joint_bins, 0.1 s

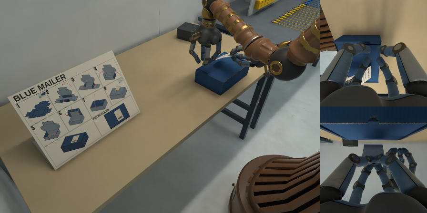R joints -49 -20 1 111 -55 -53 22, 542 -17 166, 90 1 -43, 30 71 64, 1, tips 0 -10 176, 9 0 178, 0 11 178, -10 1 178. L joints -13 17 -2 90 1 -107 -119, 642 89 136, -1 0 -100, 70 71 0, 30, tips 0 25 179, 24 0 179, 0 -25 178, -25 0 179. Torso joints 556. Base. Camera 69 940 748, 53 -51 -68, -70 -72 -1

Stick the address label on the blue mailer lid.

128 128 128 128 128 128 128 0 128 128 128 128 128 128 128 128 128 128 128 128 128 128 128 128 128 128 128 39 128 128 128 128 128 128 128 128 128 128 128 128 128 128 128 128
